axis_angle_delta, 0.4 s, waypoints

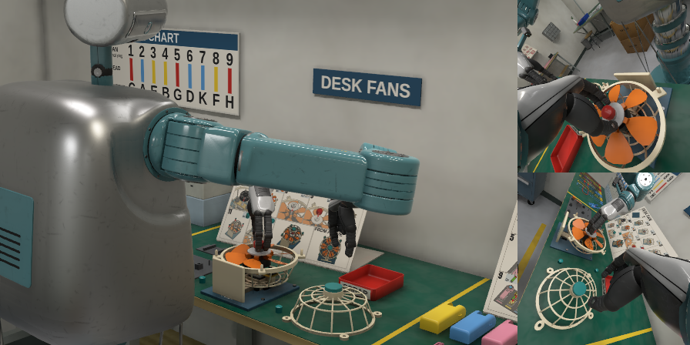R 472 -236 968, 0 -1 -100, 48 88 0, 31, tips 15 15 124, 15 79 126, 6 44 74. L 491 9 913, 0 0 -100, 56 83 0, 36, tips 15 -21 125, 24 -72 126, 7 -72 125. Base. Camera -754 -1112 1478, 72 65 -23, 67 -74 1

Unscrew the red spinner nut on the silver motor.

right position: 0.0 0.0 0.0; gripper: 3.1; thumb: -0.1 0.0 0.0; index: 0.1 0.0 0.0; middle: 0.0 0.0 0.0
left position: -0.1 -0.1 0.1; rotation: 0.00 0.00 -1.00 13.0; gripper: 3.6; thumb: 0.0 0.0 0.0; index: 0.0 -0.1 0.0
base: 0.0 0.0 0.0
